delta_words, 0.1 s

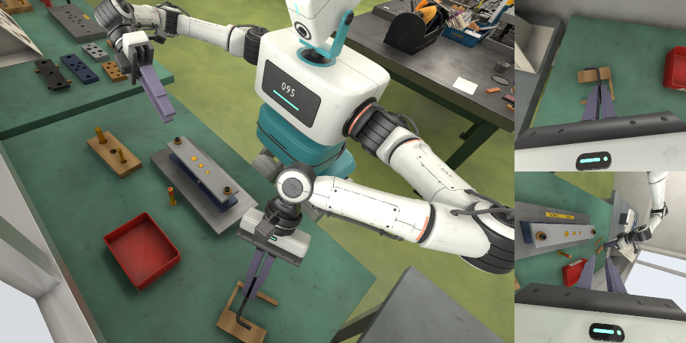R -156 410 495, 55 50 -67, 31 -87 -39, 25. L 57 583 170, -21 87 -44, -90 0 43, 6. Base. Camera 647, 9 76 64, 99 -12 0

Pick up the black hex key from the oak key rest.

R up 1 tipaway 0 L left 11 up 49 away 16 tipaway 3 cw 8 tipright 1 close 6 B500500500
